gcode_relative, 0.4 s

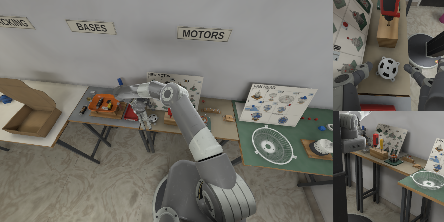R 483 418 79, 8 -58 -81, -99 -14 0, 85, tips 0 -56 176, 30 124 157, 0 53 178, -30 121 160. Base. Camera 9 175 909, 54 14 -83, 26 -97 0

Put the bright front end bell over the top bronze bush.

G91 G1 X-0.6 Y0.0 Z-24.4 A0.0 B0.0 C0.0 S85.7
